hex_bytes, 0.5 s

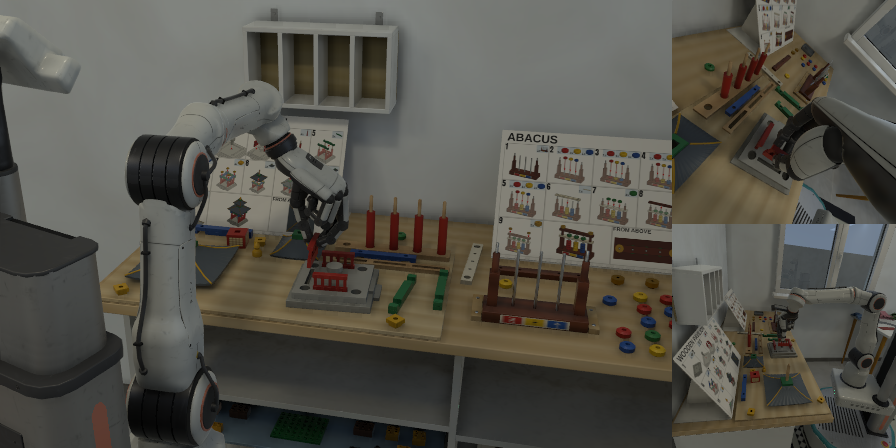R -38 625 1413, -9 100 1, 99 9 -13, 7, tips 22 52 176, 34 81 178, 9 80 178, -14 60 80, -31 59 72. Base. Camera 751, 0 39 92, 100 -1 0

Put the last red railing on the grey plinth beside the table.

7F27E88F87F9809854FFF800800800800800800800800800800800800800800800800800800
